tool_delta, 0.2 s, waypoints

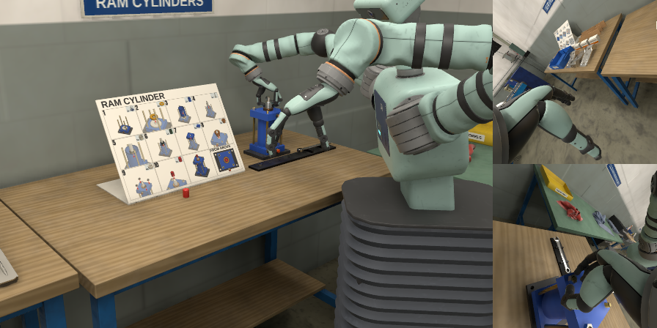R 84 419 1812, 0 100 0, 97 0 -26, 11, tips 14 22 91, 15 56 91, 5 36 62. L 93 267 855, 0 100 0, 96 0 26, 81, tips 13 10 103, 18 -89 104, 3 -90 105. Base. Camera 576, 0 33 94, 100 -1 0

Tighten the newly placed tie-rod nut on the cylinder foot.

R500500500500500500500t500500500i500500500m500500500 L500500500 B500500500
